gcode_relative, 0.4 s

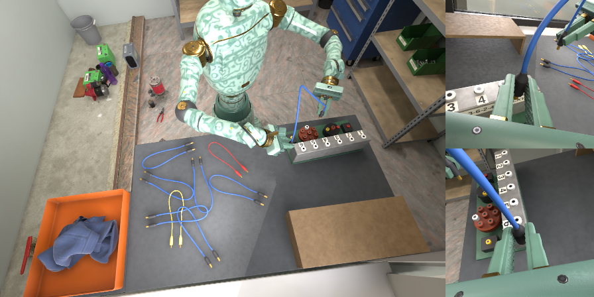R 652 -162 223, 35 73 -58, 90 -44 0, 14. L 621 48 223, 56 -78 -29, -81 -59 0, 14. Base. Camera 878 -576 1028, -41 20 -89, 57 82 -7

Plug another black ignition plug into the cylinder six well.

T1 G91 G1 X-0.1 Y0.6 Z-0.5 A0.3 B-0.2 C0.0 S0.0
T2 G91 G1 X0.0 Y0.0 Z0.0 A0.0 B0.0 C0.0 S0.0
M100 (base) -7.2 2.0 2.2
